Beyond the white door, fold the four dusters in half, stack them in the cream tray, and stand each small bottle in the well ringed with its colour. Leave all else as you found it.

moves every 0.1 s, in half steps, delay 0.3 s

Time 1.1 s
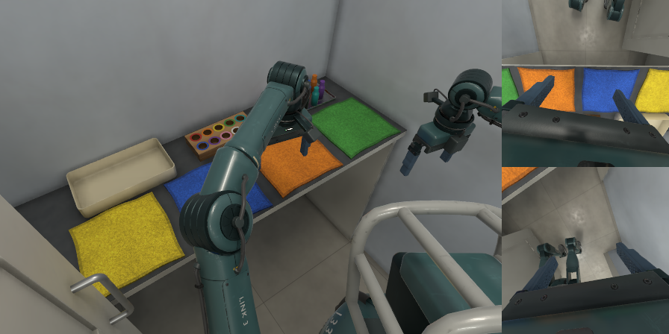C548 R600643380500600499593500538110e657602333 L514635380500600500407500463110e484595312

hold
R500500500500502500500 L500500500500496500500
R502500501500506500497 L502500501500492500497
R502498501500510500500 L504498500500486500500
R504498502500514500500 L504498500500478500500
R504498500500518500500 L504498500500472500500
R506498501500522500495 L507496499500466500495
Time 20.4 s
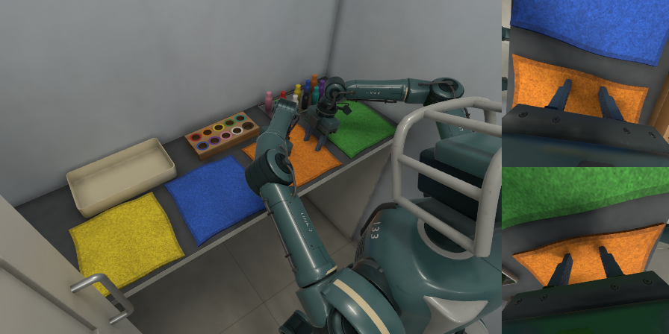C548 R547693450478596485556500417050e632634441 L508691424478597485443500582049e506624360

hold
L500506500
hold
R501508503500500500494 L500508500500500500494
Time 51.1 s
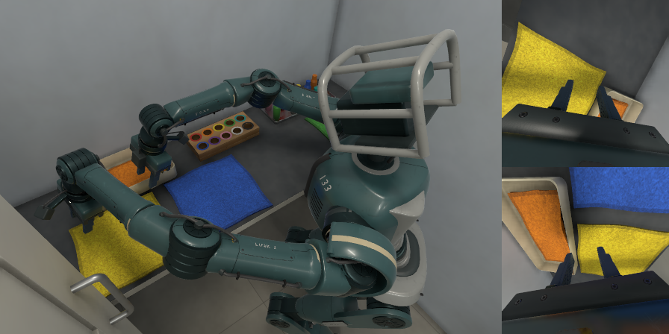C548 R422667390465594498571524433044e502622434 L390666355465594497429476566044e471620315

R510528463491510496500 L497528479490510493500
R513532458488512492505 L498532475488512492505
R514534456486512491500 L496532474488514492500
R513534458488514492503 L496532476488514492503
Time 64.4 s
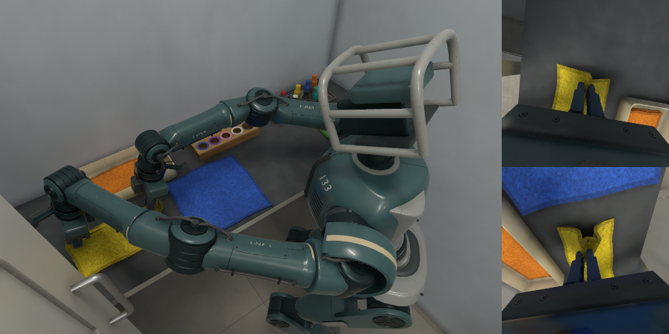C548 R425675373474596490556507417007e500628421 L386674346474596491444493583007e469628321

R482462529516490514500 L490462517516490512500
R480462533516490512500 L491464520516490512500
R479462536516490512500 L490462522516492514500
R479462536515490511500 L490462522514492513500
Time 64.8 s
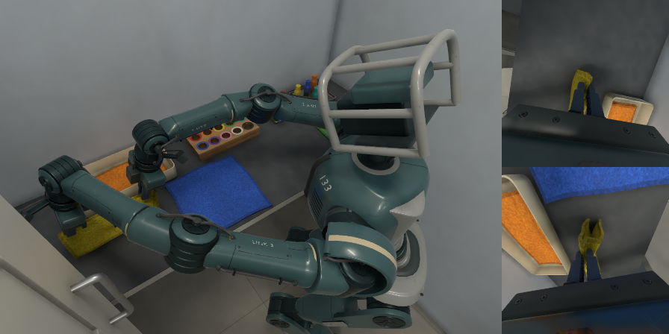C548 R423667376468595498559518422007e502624420 L384666349467595497441482578007e470624319

R478462538515492511500 L490462522515490511500
R478464538513492510500 L491464524515492511500
R479466536513492510500 L492466523513492510500
R480470533511494509500 L492470518511492509500
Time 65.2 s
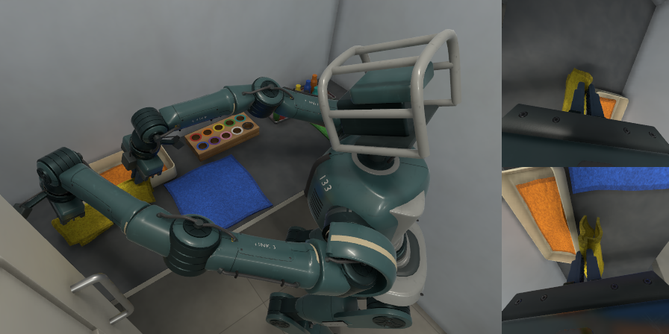C548 R418658385458590507563534430007e503620421 L382657354458590506437466570006e471621317

R483476527509494509500 L492474516510494507500
R486480520508496506500 L494482513506496505500
R491486514505496504500 L496488509505498504500
R497494507 L498494504
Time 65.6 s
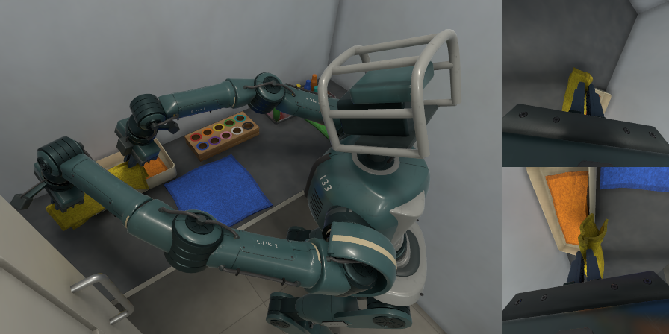C548 R413650392451586512564545438007e504618422 L380649359450586511436455562006e472619317

R498498504502500501500
hold
L500500500
hold
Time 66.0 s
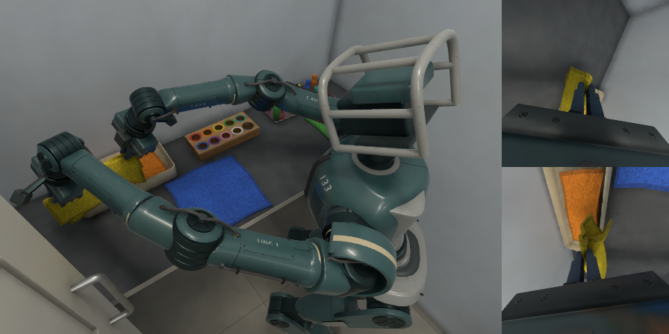C548 R411647396447584514564550441007e504617424 L379646361448584514436451559006e472618318

hold
hold
hold
hold
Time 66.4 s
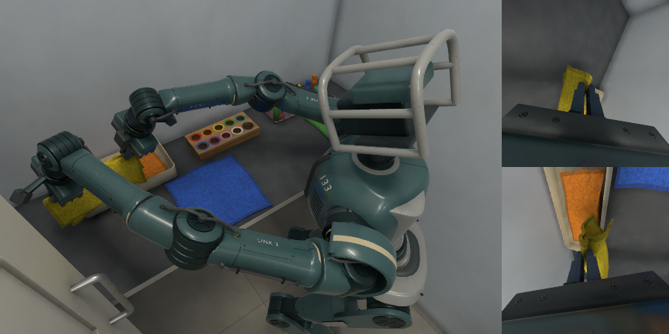C548 R411647396447584515564550441007e504617423 L379646361448584514436451559006e472618318

hold
hold
hold
hold
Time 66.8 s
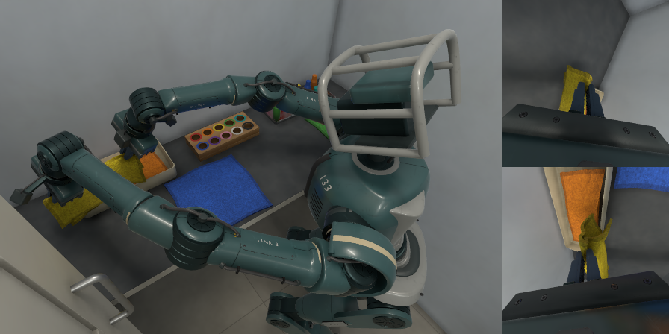C548 R411647396448584515564550441007e504617423 L379646361448584514436451559006e472618318

hold
hold
hold
hold
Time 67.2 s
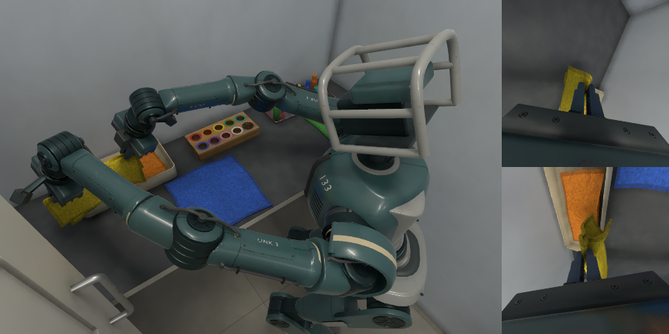C548 R411647396448584515564550441007e504617423 L379646361448584514436451559006e472618318

hold
hold
hold
hold
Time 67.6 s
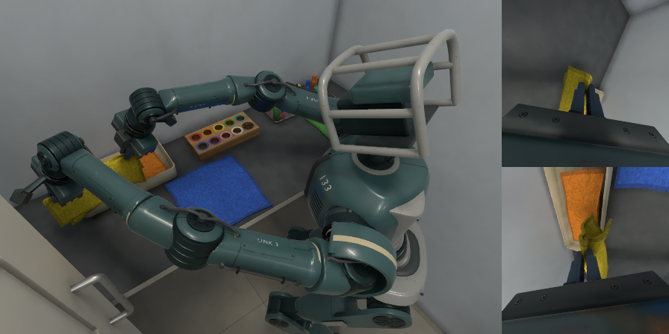C548 R411647396448584515564550441007e504617423 L379646361448584514436451559006e472618318

hold
B501501498
B503503488
B508507470
B513511453
B516514444
B516514442
B514512450
